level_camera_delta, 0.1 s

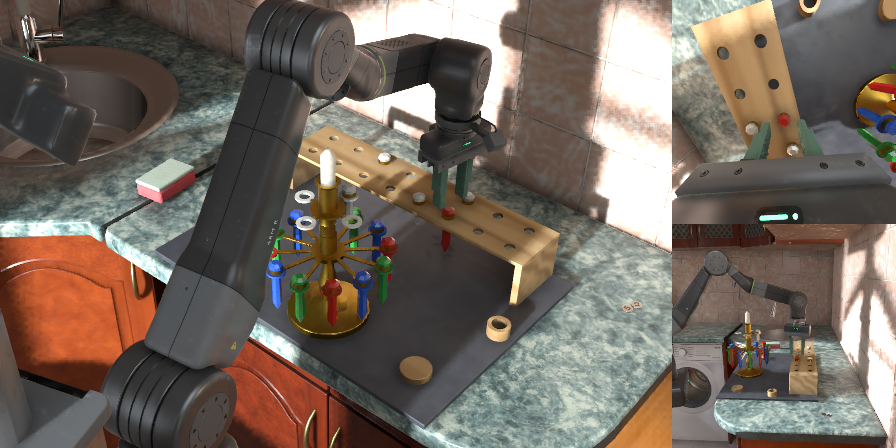R 184 856 1221, 0 100 -1, -79 -1 -61, 38. Base. Camera 996, 0 60 80, 100 0 0

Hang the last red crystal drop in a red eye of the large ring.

R500508500 B500500500
